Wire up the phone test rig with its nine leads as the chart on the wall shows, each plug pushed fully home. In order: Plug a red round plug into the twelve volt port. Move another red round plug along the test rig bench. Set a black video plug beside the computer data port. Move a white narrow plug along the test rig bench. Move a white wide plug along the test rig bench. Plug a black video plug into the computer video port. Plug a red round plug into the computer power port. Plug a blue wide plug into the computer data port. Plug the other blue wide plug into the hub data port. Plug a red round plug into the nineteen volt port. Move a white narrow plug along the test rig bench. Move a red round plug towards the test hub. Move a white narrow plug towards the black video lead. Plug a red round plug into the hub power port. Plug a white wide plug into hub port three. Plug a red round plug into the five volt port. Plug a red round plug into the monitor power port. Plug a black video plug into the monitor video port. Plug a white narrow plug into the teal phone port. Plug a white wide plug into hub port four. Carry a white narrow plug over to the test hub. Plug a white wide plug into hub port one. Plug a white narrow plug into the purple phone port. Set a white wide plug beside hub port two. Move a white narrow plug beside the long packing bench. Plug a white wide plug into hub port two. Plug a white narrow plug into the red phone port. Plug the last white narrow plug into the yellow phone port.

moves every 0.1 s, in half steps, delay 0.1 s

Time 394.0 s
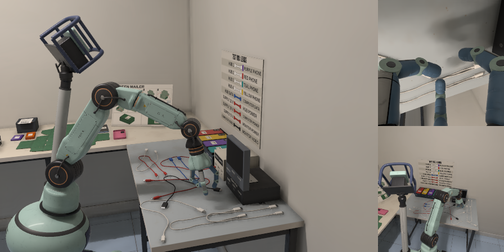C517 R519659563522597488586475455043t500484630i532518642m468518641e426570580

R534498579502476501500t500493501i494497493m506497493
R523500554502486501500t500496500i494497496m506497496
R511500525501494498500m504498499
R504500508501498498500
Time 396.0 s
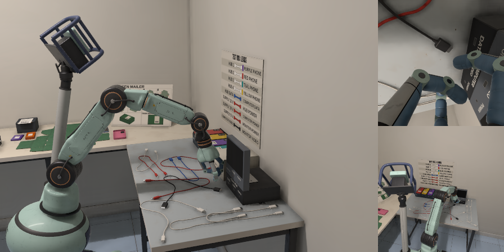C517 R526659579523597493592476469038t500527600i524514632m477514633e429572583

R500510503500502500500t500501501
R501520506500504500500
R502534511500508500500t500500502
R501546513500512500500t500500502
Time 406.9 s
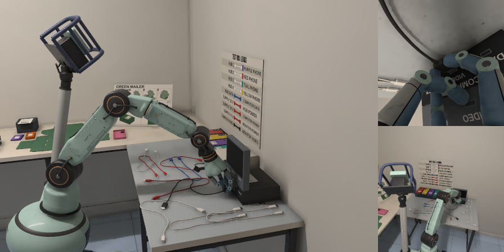C517 R538667570540592497579468552024t500528600i515504640m485498643e434576579

R510500503
R508500503501500496500
R504500501503500490500
R504500501502500487500
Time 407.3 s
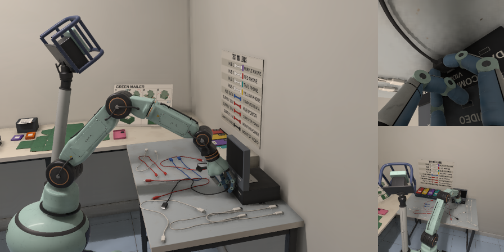C517 R540667570541591498578466552024t500528600i516503640m484497643e434576579

R504500501503500490500
R503500502502500494500
hold
hold
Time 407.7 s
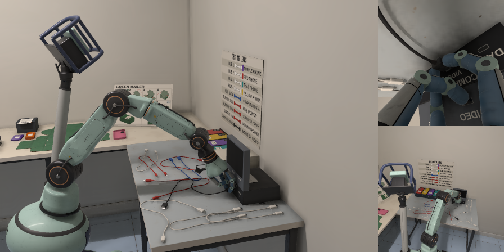C517 R540667570547588499576460551024t500528600i516502639m485497643e433575579

Ri489501501m516503498
Ri486499496m521501490
hold
Rt500500501i484498492m518502489
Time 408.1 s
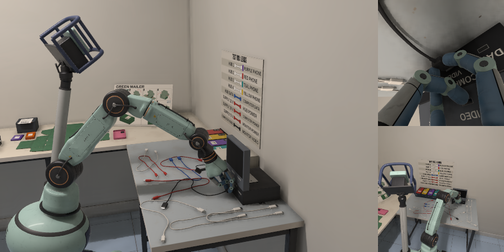C517 R540667570547588499576460551023t500528600i516502642m486496643e433575579

Rm516503492
R503500500t500500502m514504494
Ri482497491
hold
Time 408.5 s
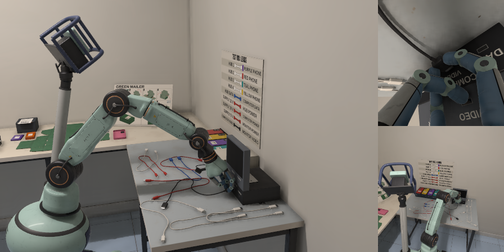C517 R541667570547588499576460551023t500528602i517502642m488495641e433575579

hold
hold
R506500499500500497500
R508498499502500494500
R508498499502500494500
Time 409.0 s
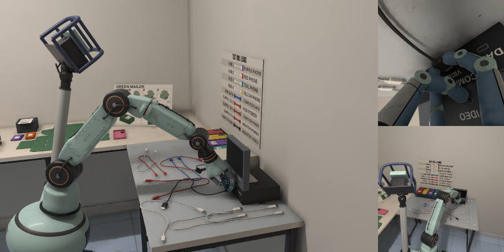C517 R541666570548588499575459551023t500528602i518501642m488495640e433575579

R510500500502500494500
R512500501500500493500
R512500501500502493500
hold
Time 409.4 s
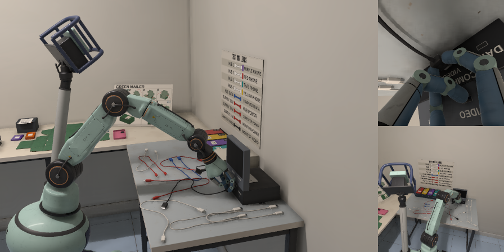C517 R542666570552586500574455551024t500528602i519498641m489493639e432575579

R509500501501500498500
hold
hold
R501500498
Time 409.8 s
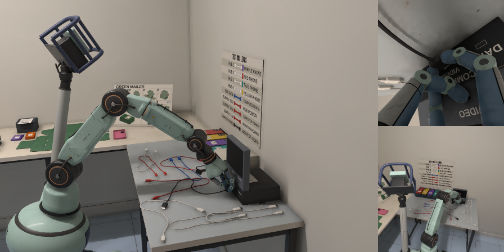C517 R542666570552585500573455550025t500528602i519498640m489492639e432575579

R497500498
R497500498
hold
hold
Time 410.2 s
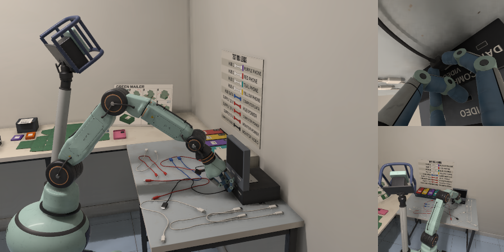C517 R541666570553585500573454551024t500528602i517500641m488494640e431574579

hold
R503500500i507504498m492504499
hold
Rt500500498i507505498m492505499
Ri509507501m492507501
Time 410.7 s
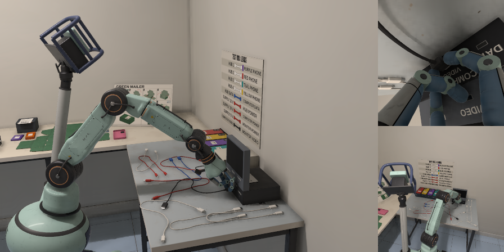C517 R541666570553585500573454550030t500528602i522504639m482498639e432574579

Ri504507505m492512505
Ri498505504m497511506
Ri495503503m501509504
Rt500500501i497502503m505513504
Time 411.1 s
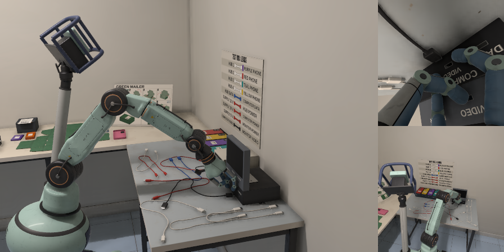C517 R541666570553585500573454550038t500528600i525511643m476505643e431574579

Rm504514504
Rt500500502m502516504
Rm498518503
Rm495520502
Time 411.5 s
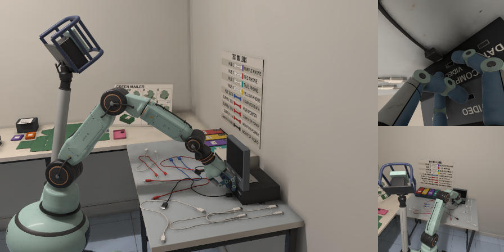C517 R541666569553585500574454550037t500528602i524513646m479509647e431574579

Ri504503501m491516501
Rm492515500
Rm493513500
Rm492514500
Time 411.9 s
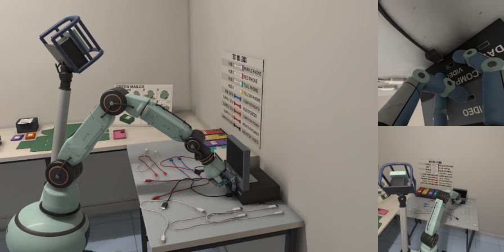C517 R540666570553585500574454549040t500528603i527515647m477511646e431574579

Rm490515501
Rm488517503
Rm486518504
Rm486518503
Rm486518503
Rm486519503
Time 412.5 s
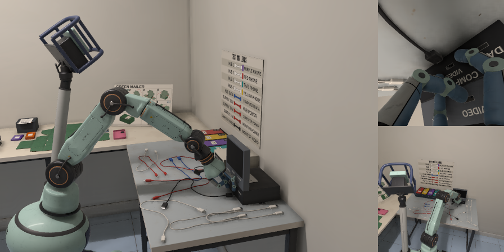C517 R540666570553585500574454549043t500528603i528515647m475512646e431574579

hold
Rm487519502
hold
R510494500t500490511i496498491m498508493
R502480497t500463526i495498486m504502481
R493464495502500501500t500451526m502503480
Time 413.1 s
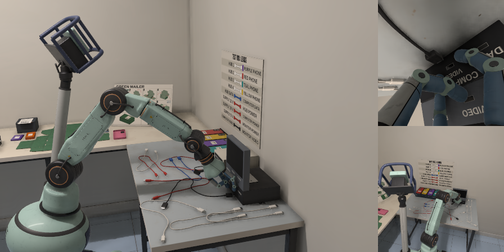C517 R540666570553585500574454549035t500522610i524514642m476511642e430573579

R488462496509514511500t500461517i500500494m500504485
R486466492515530520500t500478506m499501498
R492480484520538524500t500491503m499500506
R498494479524538522500t500495502
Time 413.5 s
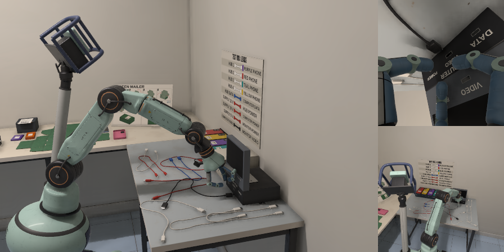C517 R538658568545589500584458534036t500476633i523513633m477515627e430572578

R501504481520530517500m500499504
R503506485513520509500t500500499
R503504492507510505500
hold
